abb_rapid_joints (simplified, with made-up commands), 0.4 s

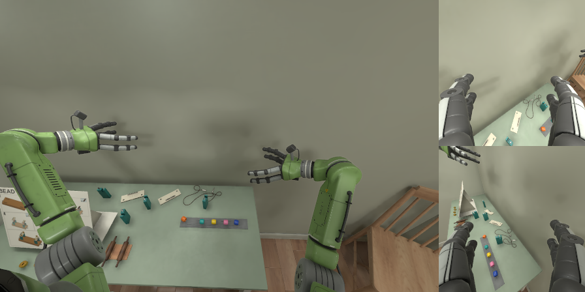R joints 22 6 29 98 112 -123 85, 559 -144 373, 46 81 -37, 87 -49 0, 126, tips 18 -74 147, 18 74 147, -18 73 147, -18 -74 147. L joints 44 9 70 50 106 -121 81, 599 376 473, 74 -54 -41, -59 -81 0, 126, tips 18 74 146, 18 -74 147, -18 -74 147, -18 74 147. Torso joints 808. Base. Camera 119 -1 843, 76 2 -65, 3 -100 0
T_ROB_R: MoveAbsJ [22.1,5.6,28.6,98.4,111.7,-123.5,85.1], v10, fine, tool0;
T_ROB_R: g_MoveTo 126.1;
T_ROB_R: Set_thumb [18.4,-74.0,146.8];
T_ROB_R: Set_index [18.4,73.8,146.6];
T_ROB_R: Set_middle [-18.4,73.5,146.9];
T_ROB_R: Set_ring [-18.4,-73.8,146.9];
T_ROB_L: MoveAbsJ [43.8,9.1,69.8,50.3,106.5,-120.6,80.9], v10, fine, tool0;
T_ROB_L: g_MoveTo 126.1;
T_ROB_L: Set_thumb [18.4,74.4,146.5];
T_ROB_L: Set_index [18.4,-73.7,146.8];
T_ROB_L: Set_middle [-18.4,-73.7,146.8];
T_ROB_L: Set_ring [-18.4,73.7,146.7];
Set_torso [807.9];
Set_base [0.0,0.0,0.0];

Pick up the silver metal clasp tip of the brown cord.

T_ROB_R: MoveAbsJ [21.8,5.6,28.6,98.5,111.3,-123.2,85.1], v150, fine, tool0;
T_ROB_R: g_MoveTo 125.9;
T_ROB_R: Set_thumb [18.4,-73.9,146.8];
T_ROB_R: Set_index [18.4,74.4,146.7];
T_ROB_R: Set_middle [-18.4,73.8,146.8];
T_ROB_R: Set_ring [-18.4,-74.1,147.0];
T_ROB_L: MoveAbsJ [44.0,9.5,69.4,49.9,106.6,-120.6,80.6], v150, fine, tool0;
T_ROB_L: Set_thumb [18.4,74.3,146.5];
T_ROB_L: Set_index [18.4,-73.4,147.0];
T_ROB_L: Set_middle [-18.4,-73.4,147.0];
T_ROB_L: Set_ring [-18.4,73.4,147.0];
Set_base [-0.6,-44.7,-0.1];
